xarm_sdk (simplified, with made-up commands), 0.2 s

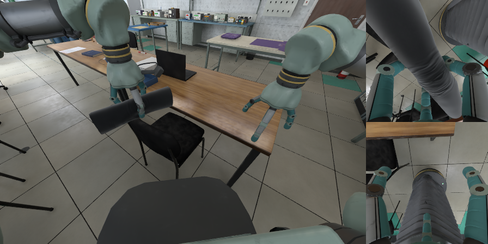R 372 -313 999, 0 0 -100, -96 -26 0, 142, tips 0 -82 146, 71 41 147, -71 41 147. L 442 111 1048, 0 0 -100, -85 -52 0, 54, tips 0 38 148, 27 -20 147, -27 -20 147. Base. Head -6 45. Camera 107 -9 1302, 70 -7 -71, -10 -99 0
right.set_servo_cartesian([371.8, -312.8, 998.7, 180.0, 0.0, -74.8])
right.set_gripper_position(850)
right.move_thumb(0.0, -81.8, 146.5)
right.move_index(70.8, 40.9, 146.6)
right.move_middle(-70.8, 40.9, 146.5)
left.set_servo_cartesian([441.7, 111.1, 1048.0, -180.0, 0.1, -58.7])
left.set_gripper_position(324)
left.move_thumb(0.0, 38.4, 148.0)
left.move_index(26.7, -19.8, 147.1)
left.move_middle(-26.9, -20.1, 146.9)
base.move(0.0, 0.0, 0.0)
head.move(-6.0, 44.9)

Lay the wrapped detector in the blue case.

right.set_servo_cartesian([371.5, -312.8, 998.9, 180.0, 0.0, -74.8])
right.move_thumb(0.0, -82.4, 146.8)
right.move_index(70.8, 40.8, 146.8)
right.move_middle(-70.8, 40.8, 146.8)
left.set_servo_cartesian([441.3, 111.1, 1049.5, -180.0, 0.0, -58.7])
left.set_gripper_position(231)
left.move_thumb(0.0, 30.6, 146.4)
left.move_index(25.6, -15.0, 146.2)
left.move_middle(-26.3, -15.4, 146.3)
base.move(1.7, 6.7, -0.3)
